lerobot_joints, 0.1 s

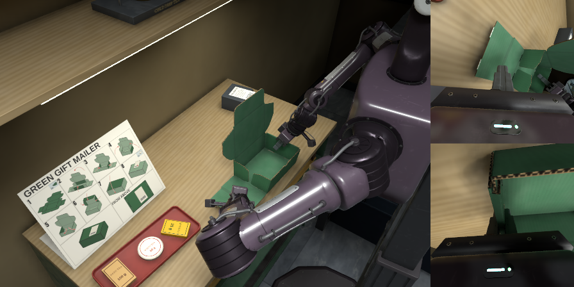R joints 55 69 -107 111 -17 -38 -64, 404 -288 41, 43 0 -90, 14 99 7, 9. L joints 68 56 -122 112 0 -13 -39, 405 86 90, 36 -59 -72, 21 -71 68, 0. Torso joints 875. Base. Camera 64 793 1076, 37 -63 -68, -87 -50 -1
{"right_j1.pos": 55.2, "right_j2.pos": 69.4, "right_j3.pos": -107.3, "right_j4.pos": 110.5, "right_j5.pos": -17.1, "right_j6.pos": -37.6, "right_j7.pos": -64.2, "right_grip.pos": 8, "left_j1.pos": 67.9, "left_j2.pos": 56.2, "left_j3.pos": -122.3, "left_j4.pos": 111.8, "left_j5.pos": -0.3, "left_j6.pos": -13.2, "left_j7.pos": -39.1, "left_grip.pos": 0, "t1.pos": 875.2, "forward.pos": 0.0, "left.pos": 0.0, "turn_left.pos": 0.0}

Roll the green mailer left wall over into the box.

{"right_j1.pos": 54.8, "right_j2.pos": 70.6, "right_j3.pos": -107.6, "right_j4.pos": 110.3, "right_j5.pos": -14.6, "right_j6.pos": -34.9, "right_j7.pos": -65.4, "right_grip.pos": 0, "left_j1.pos": 57.1, "left_j2.pos": 60.8, "left_j3.pos": -122.7, "left_j4.pos": 107.2, "left_j5.pos": 16.6, "left_j6.pos": -4.0, "left_j7.pos": -38.4, "left_grip.pos": 0, "t1.pos": 874.9, "forward.pos": 0.1, "left.pos": 0.1, "turn_left.pos": 0.0}
